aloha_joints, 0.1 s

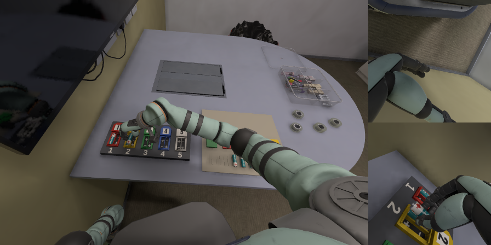R joints 51 21 -46 92 -141 65 152, 475 76 811, -1 20 -98, 36 91 19, 9, tips 13 29 105, 18 50 105, 4 51 105. L joints 25 1 -1 11 11 -89 1, 109 305 468, -79 60 -5, 8 19 98, 81, tips 13 10 103, 18 -89 104, 3 -90 105. Torso joints 214. Base. Head -17 46. Camera 151 -24 1326, 54 -21 -81, -29 -96 5
[0.428, 0.015, -0.018, 0.188, 0.185, -1.547, 0.020, 1.00, 0.013, 0.010, 0.103, 0.018, -0.089, 0.104, 0.003, -0.090, 0.105, 0.889, 0.364, -0.809, 1.597, -2.455, 1.136, 2.659, 0.11, 0.013, 0.029, 0.105, 0.018, 0.050, 0.105, 0.004, 0.051, 0.105, 0.214, 0.000, 0.000, 0.000, -0.300, 0.799]

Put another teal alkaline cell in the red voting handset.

[0.429, 0.015, -0.018, 0.185, 0.185, -1.545, 0.020, 1.00, 0.013, 0.010, 0.103, 0.018, -0.089, 0.104, 0.003, -0.090, 0.105, 0.953, 0.244, -0.802, 1.413, -2.431, 1.078, 2.616, 0.01, 0.015, 0.046, 0.100, 0.017, 0.042, 0.102, 0.004, 0.046, 0.103, 0.214, 0.000, 0.000, 0.000, -0.299, 0.799]
